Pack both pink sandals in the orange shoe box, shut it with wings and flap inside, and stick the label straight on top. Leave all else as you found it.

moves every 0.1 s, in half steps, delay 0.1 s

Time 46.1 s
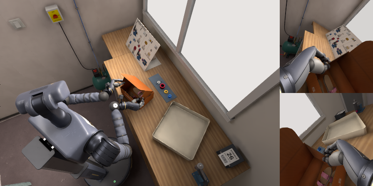C560 R495771394556534576579506439000t514540625i524552625m506552625r490543556l478542551e466773299 L458771434588532536542488410000t513461624i524449626m506447625r490457556l478459551e348764391

L503514497
Lt506480492
hold
L502502501500500500500
hold
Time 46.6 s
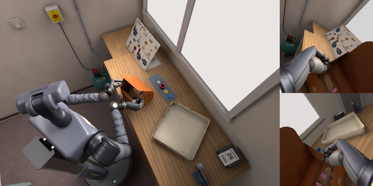C560 R495772394556534575579506438000t514540625i524551625m506552625r490543556l478542551e466773300 L458771434588530537542489410000t513461624i523449626m506447625r490457556l478459551e348765391

L502502501
hold
L502500501500500500500t507479492i497512495
hold
hold
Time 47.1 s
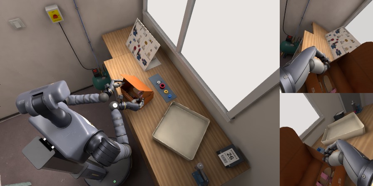C560 R495771394556534575579506438000t514540625i524551625m506552625r490543556l478542551e466773300 L458771435588528539543489410000t513461624i524449626m506448625r490457556l478459551e348765390

hold
Lt507480492m500508496
Lt503490497i499505498m500504498
Rt505522491i497492497m499493496 Lt500501500i500499500m499500500
Lt500502500i500498500m499498500
Lt500502500i500497500m500497500
Lt501503500i500496500m500496500
Lt501507500i500488500m500492500r500502502l500501501
